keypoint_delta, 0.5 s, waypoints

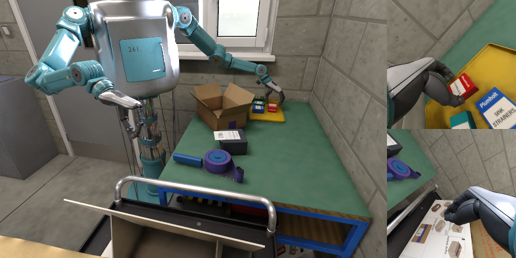R -185 317 542, 13 94 -32, 94 -22 -26, 0, tips 15 41 124, 22 51 125, 5 50 125. L 493 531 1257, 0 100 -1, -95 0 32, 58, tips 15 -10 125, 21 -83 126, 4 -84 125. Base. Camera 1409, -1 49 87, 100 3 0

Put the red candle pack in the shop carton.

Rt501503499i500497499m500500499 L499526501496501501505501498t500500500i500501500m500500500 B500500500
